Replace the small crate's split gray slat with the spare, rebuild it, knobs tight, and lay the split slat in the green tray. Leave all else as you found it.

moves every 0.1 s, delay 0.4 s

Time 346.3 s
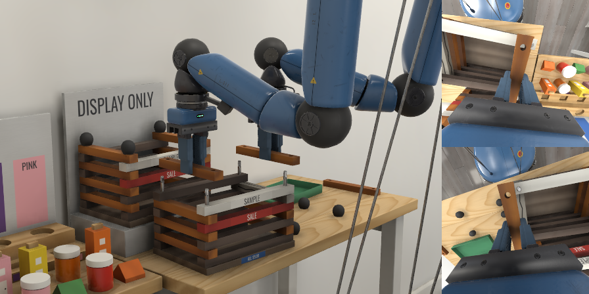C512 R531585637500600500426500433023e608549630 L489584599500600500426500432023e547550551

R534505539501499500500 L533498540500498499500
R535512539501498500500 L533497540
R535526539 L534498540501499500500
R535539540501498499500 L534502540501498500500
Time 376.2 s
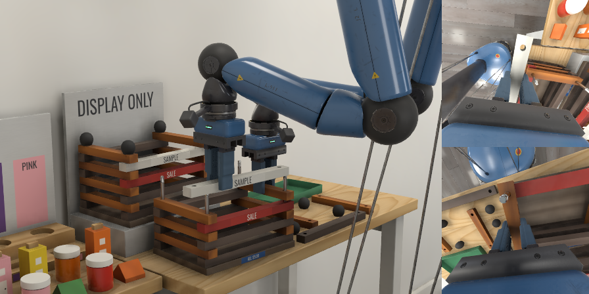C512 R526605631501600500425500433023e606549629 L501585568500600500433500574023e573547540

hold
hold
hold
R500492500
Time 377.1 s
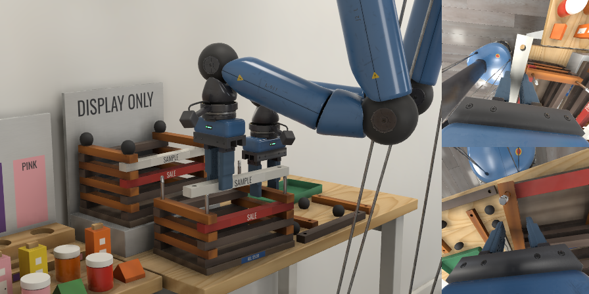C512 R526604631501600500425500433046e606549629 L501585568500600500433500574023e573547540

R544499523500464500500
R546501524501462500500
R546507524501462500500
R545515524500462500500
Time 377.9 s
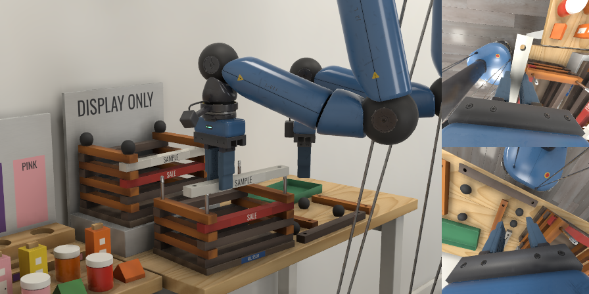C512 R550597644500600500487500401046e630550627 L501585569500600500433500574023e573547540

R521529512501472500500
R514520508501480500500
R507510504501489500500
hold
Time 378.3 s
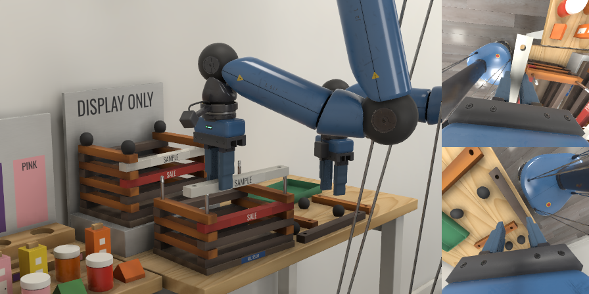C512 R570613655500600499549500413046e641548619 L501585568500600500433500574023e573547540

hold
R500500500
hold
hold
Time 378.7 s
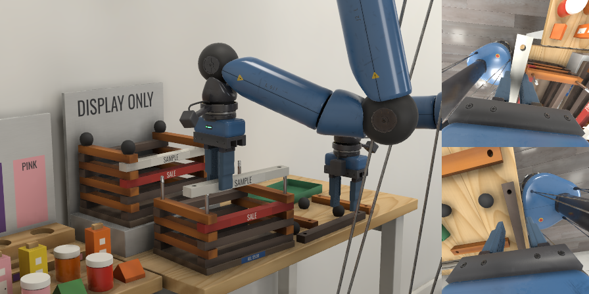C512 R577622659500600500573500431046e642547615 L501585568500600500433500574023e573547540

R500503500
R500507500
R500512500
R500516500
R500516499
R500513500500500500460
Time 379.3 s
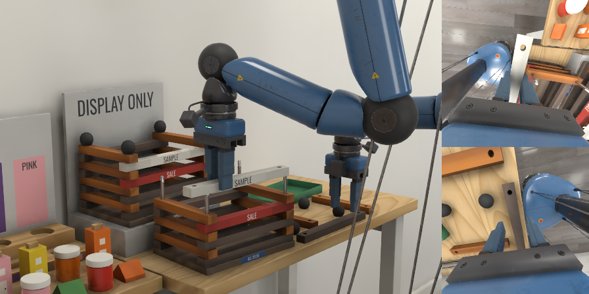C512 R577623659500600500574500432046e642547615 L501585568500600500433500574023e573547540

R500508500500500500460
R500504500500500500460
R500502499
hold
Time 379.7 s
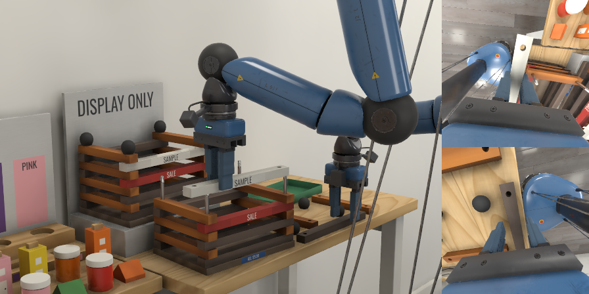C512 R577629659500600500574500432046e641547616 L501585568500600500433500574023e573547540

R500500500500500500464
hold
hold
hold
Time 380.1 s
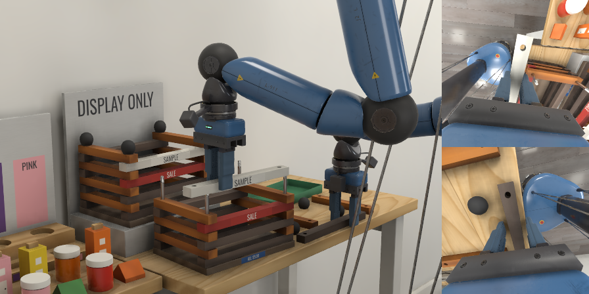C512 R577632659500600500574500432043e641548617 L501585568500600500433500574023e573547540

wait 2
R500492500
R500483500
R500470500
R500457500
R500450500
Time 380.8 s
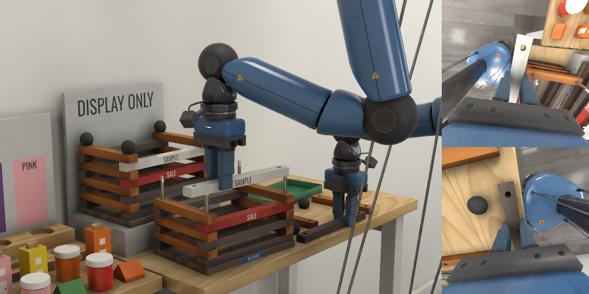C512 R577632658500600500574500432023e640548617 L501585568500600500433500574023e573547540

R500449500
R499449499
R495449498 L500500501
R483451495 L502500507
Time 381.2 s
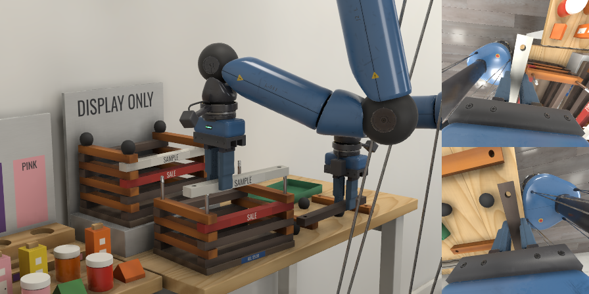C512 R577619659500600500574501432023e643547615 L501585569500600500433500574023e573547540

R470457492500501499500 L504500516
R459473489500502500500 L506500529
R452489487499502500500 L508500538
R449498486499502500500 L508499538
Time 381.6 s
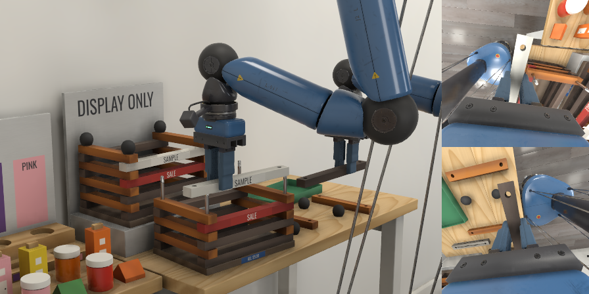C512 R576596658499600500574501432023e643547615 L501585569500600500433500574023e573547540

R449500485 L507499533
R450499485500501501500 L506501525
R450496485500502501500 L505502517
R449493485 L502501509
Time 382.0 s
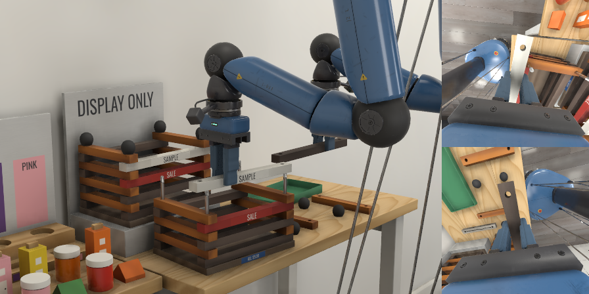C512 R560584653500600501572500431023e630550625 L504585580500600500433500574023e568548537

R450491486499502501500 L501500503
R450492486
R452494486500501500500
R457497487500502500500
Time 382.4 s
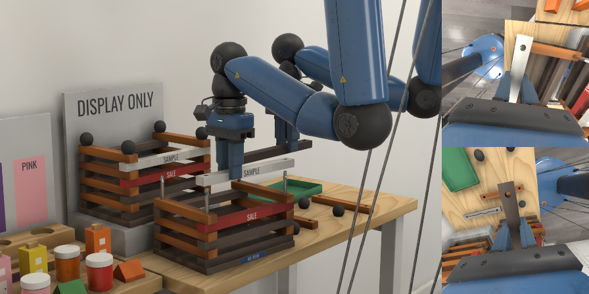C512 R538583647500600501570500429023e612550631 L506586592500600500433500574023e561549538

R463502489
R472510492500501501500
R480515494500501501500
R488512497
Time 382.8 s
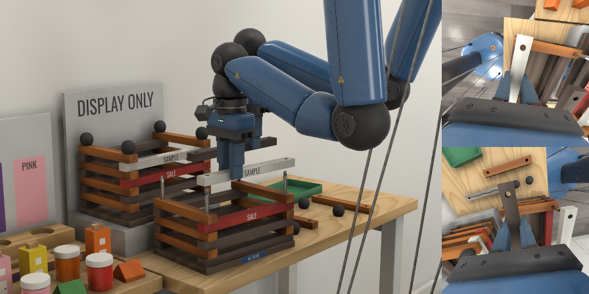C512 R516580641501600501569500427023e591545632 L507586592500600500433500574023e561549538

R494507499
hold
hold
hold
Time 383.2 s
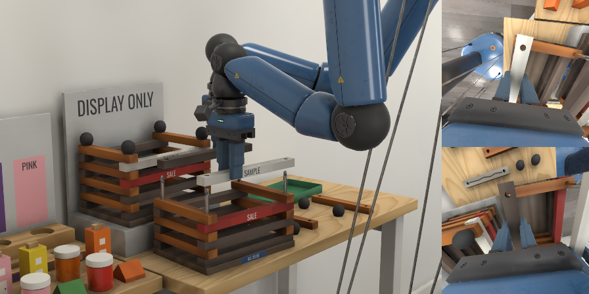C512 R503583637501600501567500426023e580540631 L507586592500600500433500574023e561549538

R500500499499500499500 L499501500501500500500
R500502499499500498500 L499503500503500500500
R500505499500500497500 L500507499503500501500
R501508500500500497500 L500510499502500501500
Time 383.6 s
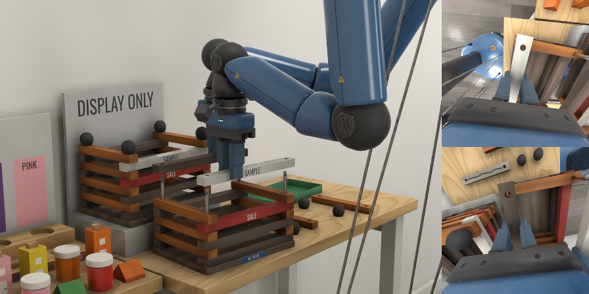C512 R501586636500600500567500426023e579539631 L507586592500600500433500574023e561549538

R500509500 L500510499502500500500
R499508500 L501508499
R499508500 L501508499
R499508500500500501500 L500509499499500500500
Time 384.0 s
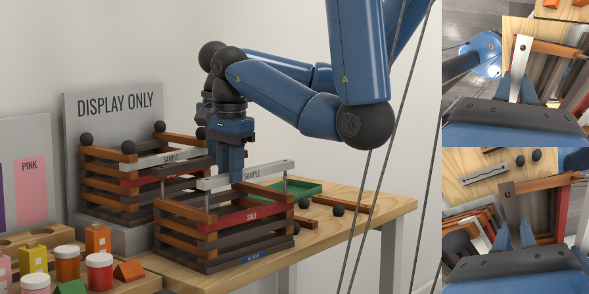C512 R501588636504600500567497426023e578539631 L506588592499600503433497574023e563548537

R500508500500500503500 L500506500497500500500
R501505500501500504500 L500503501496500499500
R501502500501500503500 L500501501497500500500
hold
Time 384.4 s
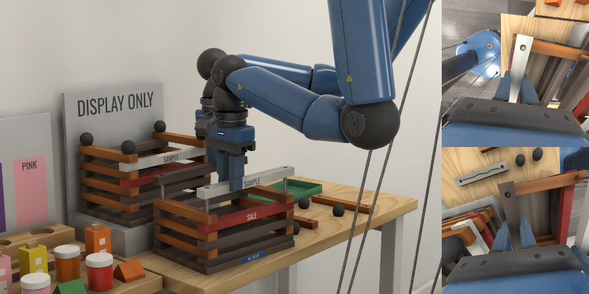C512 R500592636504600500567497426023e577538631 L506592592499600505433496574023e564548536

L500499500500500500500
hold
R501501499
R501504500 L500503500
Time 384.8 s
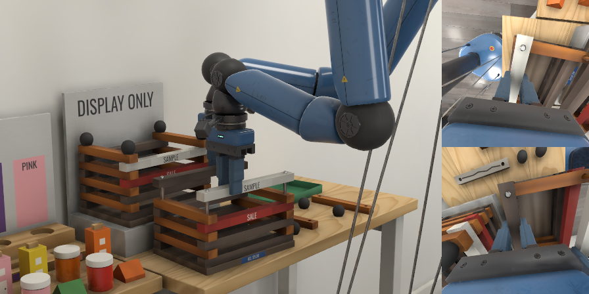C512 R500594636500600500567501426023e580540631 L506594592500600500433500574023e562548536

R500507500 L500507501
R500511500 L501512500
R500514500 L501515500
R500513500 L500513500
R500509500500500500523 L500509500500500500523
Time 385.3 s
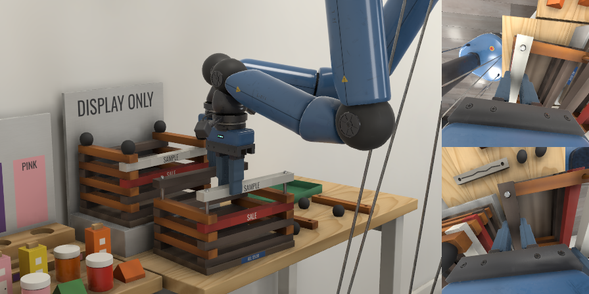C512 R501594636500600500567500426023e581540631 L506594592500600500433500574023e562548536

R500505500
L500501500
hold
hold
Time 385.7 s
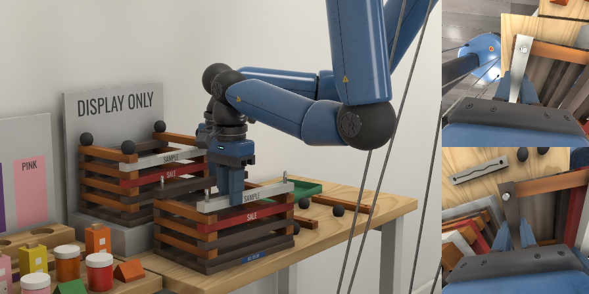C512 R501600636500600500567500426023e581540631 L506600592500600500433500574023e563548536

hold
hold
L501500500
hold
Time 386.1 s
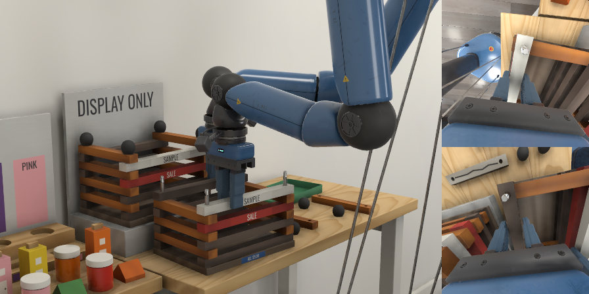C512 R501601636500600500567500426040e580540631 L506601592500600500433500574034e563548536

hold
hold
R501492501500501500500 L501492501500499500500
R505483503500503500500 L503484505500496500500
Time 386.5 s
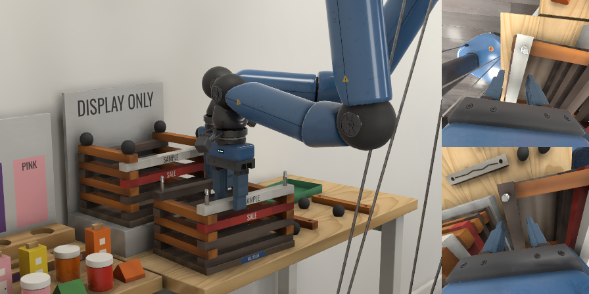C512 R501601636500600500567500426046e580540631 L506601592500600500433500574046e563548536

R515472510500508500500 L508480516500489500500
R525465518500513500500 L514480527500482500500
R534468525500517500500 L519487537500476500500
R540476529500519500500 L523495544500473499500
R543487530500520499500 L524499546500472499500
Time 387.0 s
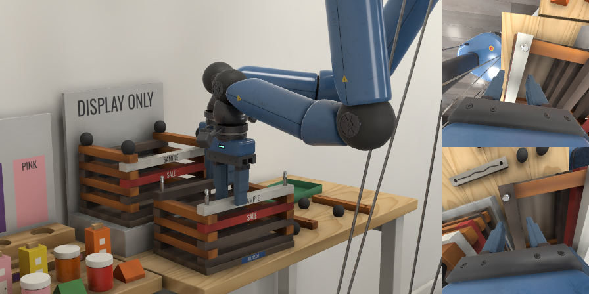C512 R502598637500600500565500424046e581540631 L507598593500600500431500572046e562548536

R543496531500521499500 L524500547500472500500
R543500531500521500500 L524500547500472500500
R543500530500520500500 L524500546501472499500
R543500530500520499500 L524505546501472499500
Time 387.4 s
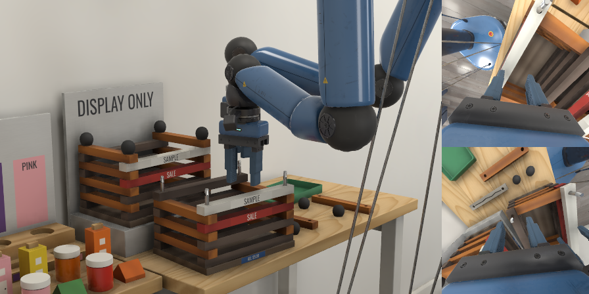C512 R515584646499600501546501411046e592545634 L515592608500600500411500546046e555550541

R543501530500520499500 L524512546500472500500
R543505530500520499500 L523525546500472500500
R543511530500520499500 L522538546501472500500
R542524530501520500500 L521545542501471500500
